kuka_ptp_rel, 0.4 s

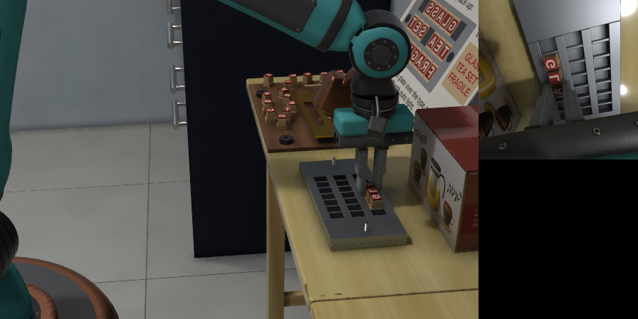R joints -1 11 106 0 63 -100, 731 7 39, 1 0 -100, -98 -19 -1, 14. Camera 613 -1014 606, -7 88 -46, 100 7 -2

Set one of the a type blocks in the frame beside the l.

PTP_REL {A1 -0.12, A2 -0.06, A3 0.09, A4 -0.28, A5 -0.07, A6 0.31}
GRIP(23.9)
